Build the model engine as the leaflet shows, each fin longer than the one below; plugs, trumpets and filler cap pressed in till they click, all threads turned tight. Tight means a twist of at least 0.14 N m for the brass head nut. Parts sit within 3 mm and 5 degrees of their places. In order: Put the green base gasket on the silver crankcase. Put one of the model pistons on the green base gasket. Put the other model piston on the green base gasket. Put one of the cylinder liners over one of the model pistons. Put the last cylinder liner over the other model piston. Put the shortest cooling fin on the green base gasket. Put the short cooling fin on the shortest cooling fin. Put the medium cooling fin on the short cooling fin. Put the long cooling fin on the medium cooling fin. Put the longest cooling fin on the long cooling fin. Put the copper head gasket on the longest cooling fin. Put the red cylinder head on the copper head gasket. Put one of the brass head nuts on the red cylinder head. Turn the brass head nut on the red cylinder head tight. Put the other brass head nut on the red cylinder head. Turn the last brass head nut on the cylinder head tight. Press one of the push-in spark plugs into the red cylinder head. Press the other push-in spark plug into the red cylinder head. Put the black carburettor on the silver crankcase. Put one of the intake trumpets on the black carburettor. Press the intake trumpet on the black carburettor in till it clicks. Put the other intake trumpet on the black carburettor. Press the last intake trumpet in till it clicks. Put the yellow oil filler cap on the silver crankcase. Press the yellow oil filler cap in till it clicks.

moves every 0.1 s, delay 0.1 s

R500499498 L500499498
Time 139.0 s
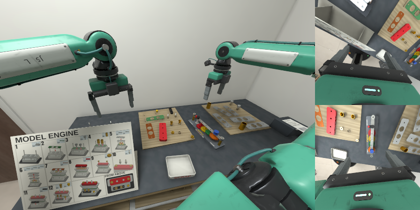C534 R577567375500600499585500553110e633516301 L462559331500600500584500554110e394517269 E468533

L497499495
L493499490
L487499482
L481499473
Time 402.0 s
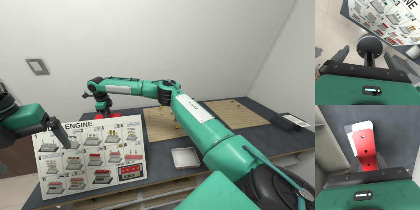C534 R424607377501600501488499599049e515552355 L429562285500600500584500554110e360523227 E468533

R502504499
R502502499
hold
hold
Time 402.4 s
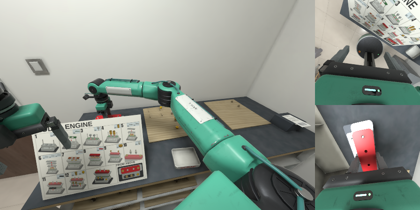C534 R424609377501600501488499599049e516553356 L429562285500600500584500554110e360523227 E468533

R501500499500500500513
hold
hold
hold
R501495500e498495498
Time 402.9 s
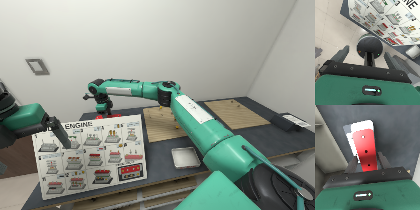C534 R424610377501600501488499599062e515553355 L429562285500600500584500554110e360523227 E468533

R501488500
R505479499
R512472498
R526475499500499501475
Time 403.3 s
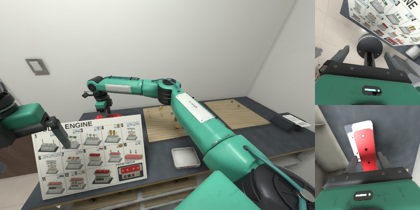C534 R425605377501600501488499599062e516549355 L429561285500600500584500554110e360523227 E468533

R546488499500498500500
R560497499500498500500e558496514
R564499499500498500500
R564499498499497500500
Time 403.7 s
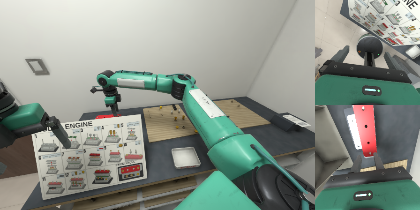C534 R442598377500600502485498599037e535546360 L429561285500600500584499554110e360523226 E468533

R563499498
R564500498500498499500e559504499
R564500498500497499500e560501494
R563500498
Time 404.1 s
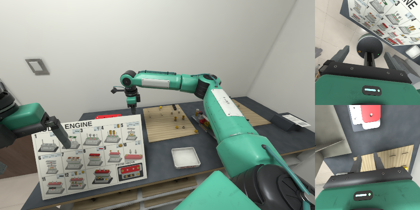C534 R470598376500600502482498598037e563547362 L428562285500600500584500554110e359523226 E468533

R563500498499498500500
R563500498499497500500
R563501498499497499500
R563501498500497499500e551506476
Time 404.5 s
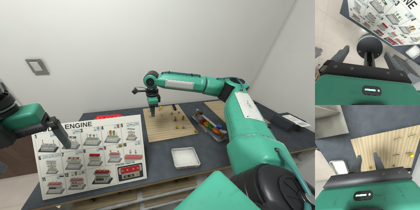C534 R497599376499600501478499598037e589549356 L428562286500600500584500554110e359523227 E468533

R562502498500497500500e553507471
R562503498e548509469
R562505498499498499500
R561507498
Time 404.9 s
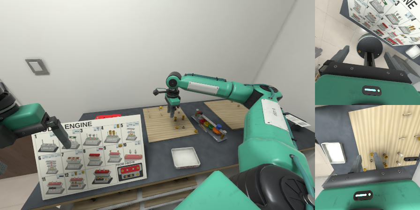C534 R521599376499600501475499597037e613553343 L428562286500600500584500554110e359524227 E468533

R560509498500499500500
R559513497500498500500
R558516497500498499500
R549523498500498499500
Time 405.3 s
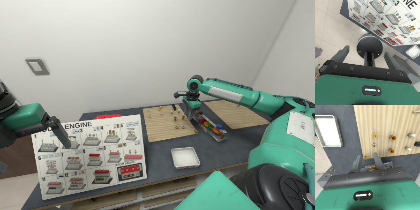C534 R552604375499600500472500596037e631559325 L428562286500600500584500554110e359523227 E468533

R533534499
R518537499
R506533499
R501525499
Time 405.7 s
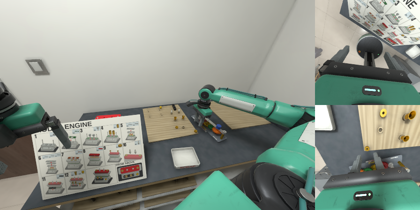C534 R567618375500600500470500595037e639562314 L428562286500600500584500554110e359524227 E468533

R500516499
R500509498
hold
hold
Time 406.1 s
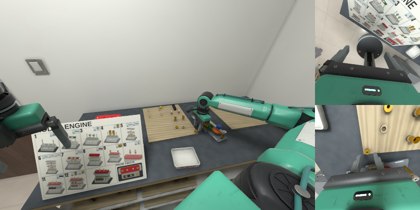C534 R568627375500600500470500595037e639562314 L428562286500600500584500554110e359524227 E468533

hold
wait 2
R498498499
hold
hold
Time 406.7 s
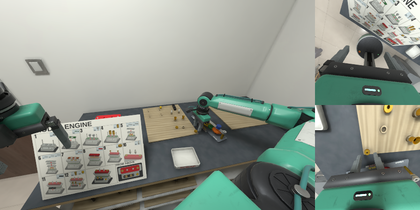C534 R568627375500600500470500595037e639562314 L428562286500600500584500554110e359524227 E468533

hold
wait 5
R499504498
R499509498500500499500
R499511498
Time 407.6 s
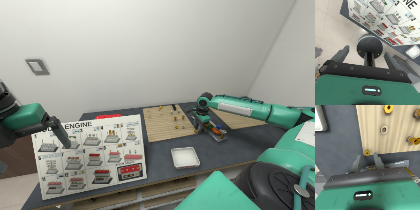C534 R567629375500600500470500595037e639562315 L428562286500600500584500554110e359524227 E468533

R499511498
R500509498
R500507499
R500504499
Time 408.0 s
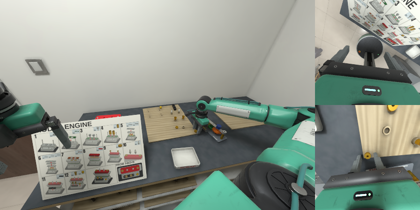C534 R567633375501600500470501595037e638562315 L428562286500600500584500554110e359524227 E468533

hold
hold
R499498499500500500463
hold
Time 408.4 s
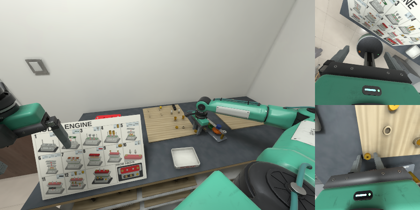C534 R567634375501600500470501595037e638562316 L428562286500600500584500554110e359524227 E468533

hold
hold
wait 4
R500493499
R500486499
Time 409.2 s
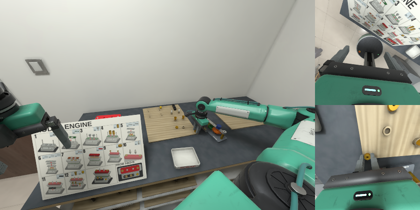C534 R567634375501600499470501595019e638562316 L428562286500600500584500554110e359524227 E468533

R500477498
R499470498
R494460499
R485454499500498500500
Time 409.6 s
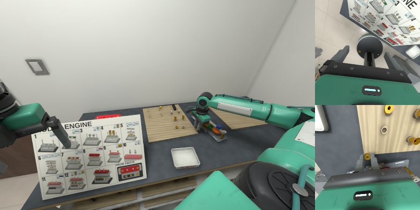C534 R567625375501600500470500595019e638562315 L428562286500600500584500554110e359524227 E468533

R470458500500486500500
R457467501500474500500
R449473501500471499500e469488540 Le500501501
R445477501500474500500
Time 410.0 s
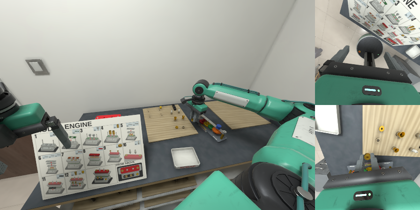C534 R555608375500600500451500587019e632560324 L428562286500600500584500554110e359524227 E468533

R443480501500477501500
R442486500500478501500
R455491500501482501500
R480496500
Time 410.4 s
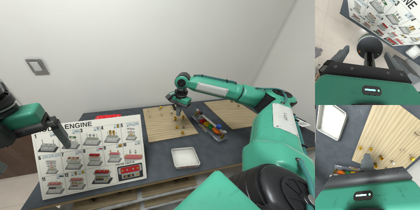C534 R530599376501600499422501563000e616554341 L428562286500600500584500554110e359524227 E468533

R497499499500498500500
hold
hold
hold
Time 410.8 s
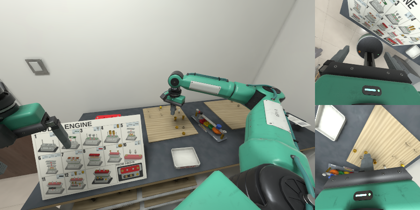C534 R525599376501600500417501556000e612553344 L428561286500600500584500554110e359523227 E468533

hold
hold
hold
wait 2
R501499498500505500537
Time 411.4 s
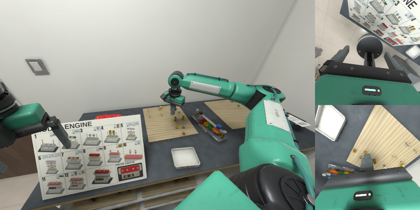C534 R525599376501600500418501557000e612553344 L428562286500600500584500554110e359523227 E468533

R503500497501511499500
R506502497501518499500
R509504496501526499500
R512505495502534498500
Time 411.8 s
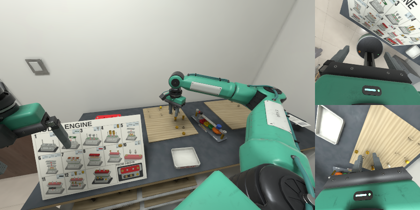C534 R526599376501600500425501566032e613554343 L428562286500600500584500554110e359523227 E468533

R514506495502539497500
R514506494501541496500
R514506494500543496500e505498496
R514506494500543497500
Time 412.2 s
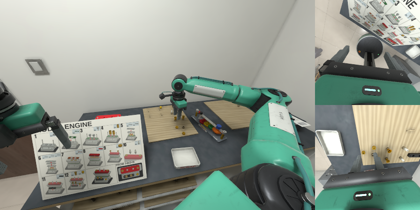C534 R532602374506600501477500597037e616555340 L428561286500600500584500554110e359523227 E468533

R514506493500543497500
R513507493499543497500
R512507494498543497500
R511507495497542497500
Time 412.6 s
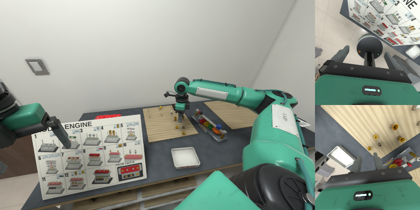C534 R538606372510599496542500591037e619556338 L428562286500600500584500554110e359524227 E468533

R510507495497543497500
R509508495496542497500
R509510496493540496500
R509515496482535495500e495501504
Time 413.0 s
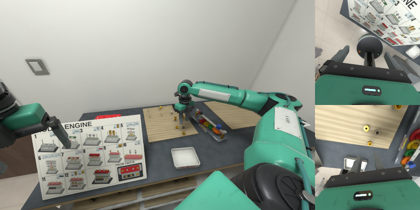C534 R543610370508599485588500547037e622558335 L428562286500600500584500554110e359524227 E468533

R509520497473530495500e489502510
R505522500471525497500e486505513
R501520502473522500500e485507512
R499515503477519502500
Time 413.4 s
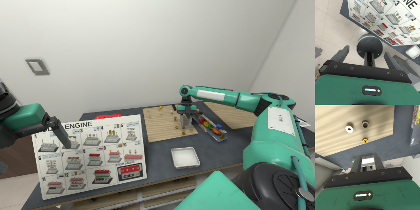C534 R547619369500586450600500500037e619559338 L428562286500600500584500554110e359524227 E468533

R499511503483514502500
R499507501489510502500
R499504500493507502500
hold
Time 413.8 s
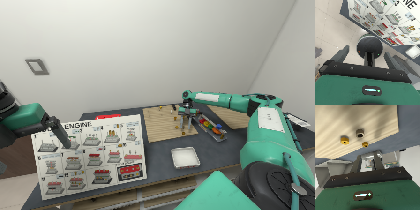C534 R546624371483569430597500477037e616562341 L428562286500600500584500554110e359523226 E468533

hold
R499499499
hold
hold
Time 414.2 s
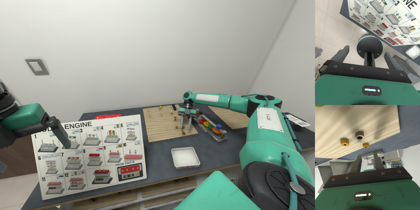C534 R546625371481567428597500474037e615563341 L428562286500600500584500554110e359524227 E468533

hold
R500499498
R501499498
hold
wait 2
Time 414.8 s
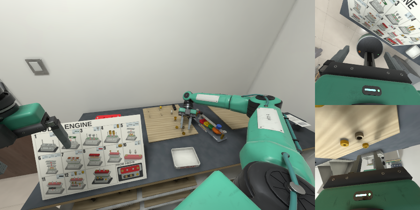C534 R546625371481567428597500474037e616563341 L428562286500600500584500554110e359524227 E468533

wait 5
R498505497
R497512496
R498514496
R499512497
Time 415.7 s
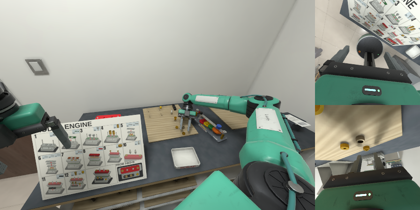C534 R546629370481567428597500474037e615564341 L428562286500600500584500554110e359524227 E468533

R499510498500500500500
R500508498
R500504499
hold
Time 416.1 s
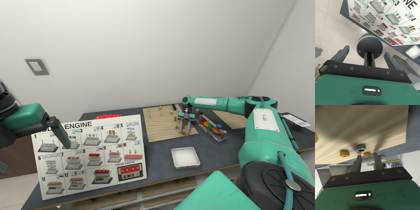C534 R546633370481567428597500474037e614565342 L428562286500600500584500554110e359523227 E468533

hold
R500499498500500500463
hold
hold
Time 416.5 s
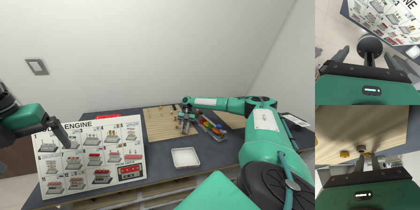C534 R546634370481567428597500474022e614565342 L428562286500600500584500554110e359524227 E468533

hold
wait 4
R500494499
R500488499
R499483499
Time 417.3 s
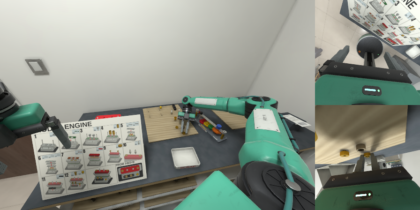C534 R546632370481567428597500474019e614565342 L428562286500600500584500554110e359524227 E468533

R498480499501500500500
R493482498504500499500
R487488498508500497500
R483496500519500495500
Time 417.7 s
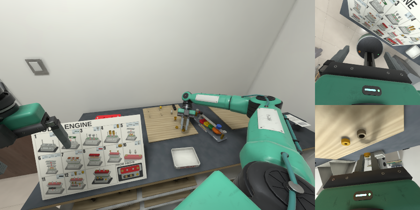C534 R544625370482570431597500474019e616563341 L428562286500600500584500554110e359524227 E468533

R481502502529500492500
R477504503535500491500e501490497
R473504504537500491500
R471502505537500490500
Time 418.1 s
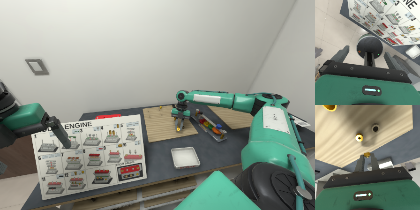C534 R534627371492595469597499475019e617560339 L428562286500600500584500554110e359524227 E468533

R470501505537500490500
R471500505537499491500
R472499505536499491500
R476498504533500491500
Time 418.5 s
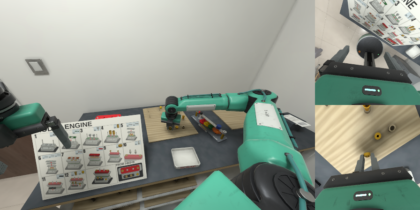C534 R521627374507597524597500476019e611558345 L428562286500600500584500554110e359524227 E468533

R480497504530500492500e459497523
R487497503524500494500e468499517
R492498502517500496500
R494503500509500498500
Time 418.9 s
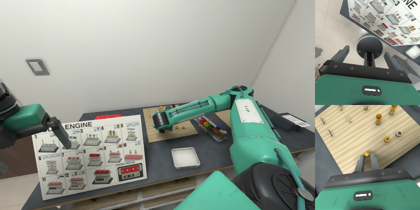C534 R514627375515578561597500476019e595557354 L428562286500600500584500554110e359523227 E468533

R493508498
R495512499
R498512499
R500509499
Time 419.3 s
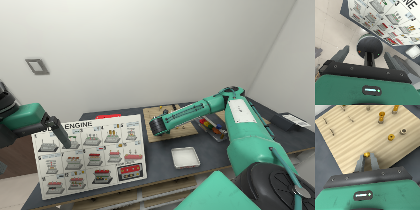C534 R511631375516575565597500476019e590560356 L428562286500600500584500554110e359523227 E468533

R500505499
R500504499
R500504499
hold
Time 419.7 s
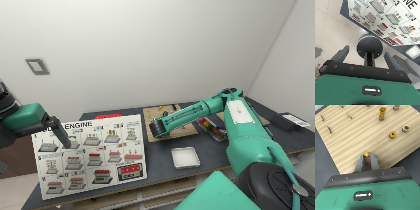C534 R511634376516575565597500476019e589562357 L428562286500600500584500554110e359523227 E468533

hold
hold
R500500499
R500499499500500500518
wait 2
